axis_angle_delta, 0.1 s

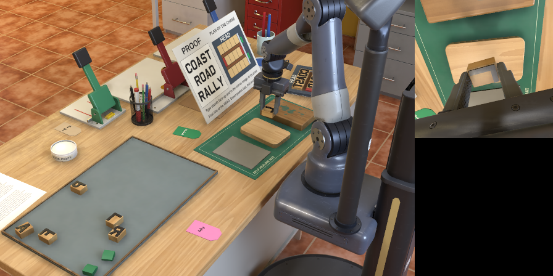R 372 -188 103, 0 1 -100, -100 -7 -1, 41. Base. Camera -415 1382 1189, 46 -68 -57, -83 -55 0

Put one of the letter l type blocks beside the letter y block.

position: -1.1 -6.3 -0.1; rotation: -0.33 0.08 0.94 2.1; gripper: 3.5
base: 0.0 0.0 0.0
